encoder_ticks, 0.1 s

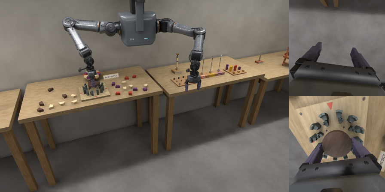R joints 31 105 -74 131 -48 -15 15, 195 -460 959, 0 0 -100, -99 -13 0, 90. L joints 84 46 -105 80 -71 -1 125, 533 339 964, 0 0 -100, 0 100 0, 94. Torso joints 536. Base. Camera 1870 -358 1782, -84 18 -51, 22 97 -2
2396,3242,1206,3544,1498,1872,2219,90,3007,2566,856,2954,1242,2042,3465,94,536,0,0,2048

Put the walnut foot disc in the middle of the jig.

2395,3242,1204,3541,1501,1872,2216,80,3007,2566,856,2954,1242,2042,3465,94,536,0,0,2048
